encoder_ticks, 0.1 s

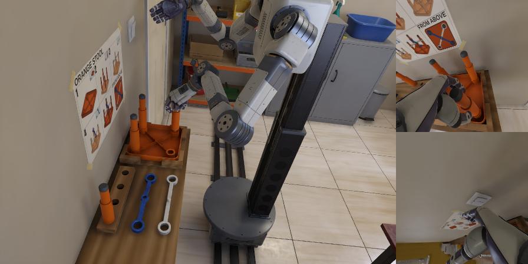R joints 26 32 -12 124 -105 56 -81, 506 -66 544, -3 99 14, 90 8 -43, 96, tips 15 -12 123, 21 106 124, 4 106 125, -13 107 122, -28 104 102. L joints 28 32 -69 121 1 -93 101, 427 75 169, 6 -21 -97, -90 -43 4, 44, tips 15 -17 125, 24 -77 126, 7 -76 125, -10 -40 66, -22 -39 59. Torso joints 887. Base. Camera 347 1073 839, -2 -78 -62, -99 -5 10
2342,2407,1913,3461,853,2688,1121,96,15,-12,123,21,106,124,4,106,125,-13,107,122,-28,104,102,2369,2411,1258,3421,2062,993,3197,44,15,-17,125,24,-77,126,7,-76,125,-10,-40,66,-22,-39,59,887,0,0,2048

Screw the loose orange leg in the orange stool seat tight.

2342,2407,1913,3461,852,2688,1121,96,15,-12,123,21,106,124,4,106,125,-13,107,122,-28,104,102,2406,2347,1250,3395,2073,855,3160,44,15,-17,125,24,-77,126,7,-77,125,-10,-40,66,-22,-39,59,887,0,0,2048
